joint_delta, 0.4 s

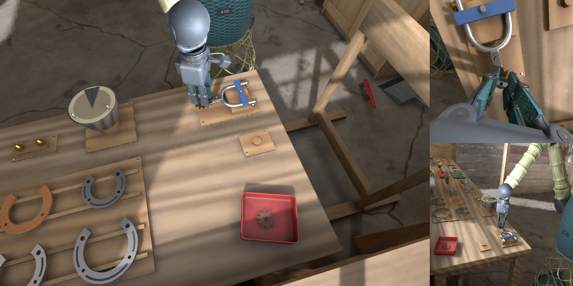R joints 160 8 12 119 -16 -43 137, 620 -165 922, 0 1 -100, 90 -45 0, 18. Torso joints 459. Base. Camera 1060 -192 1452, -46 6 -88, 20 98 -4

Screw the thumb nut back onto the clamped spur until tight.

R515386424498693511803482 B500500500
